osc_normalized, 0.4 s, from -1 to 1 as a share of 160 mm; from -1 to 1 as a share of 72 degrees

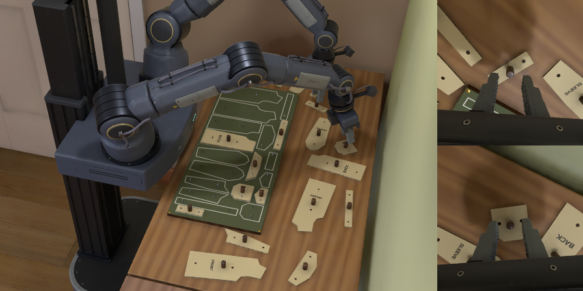R 628 124 53, 24 14 -96, 50 -87 0, 30. L 515 291 52, 0 0 -100, 50 -87 0, 30. Base. Camera 612 -1298 1294, -19 71 -68, 97 26 0

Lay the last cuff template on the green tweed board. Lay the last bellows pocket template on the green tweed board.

[-0.005, -0.004, -0.141, 0.000, 0.000, 0.000, 0.46, 0.000, 0.001, -0.134, 0.000, 0.000, 0.000, 0.46, 0.000, 0.000, 0.000]
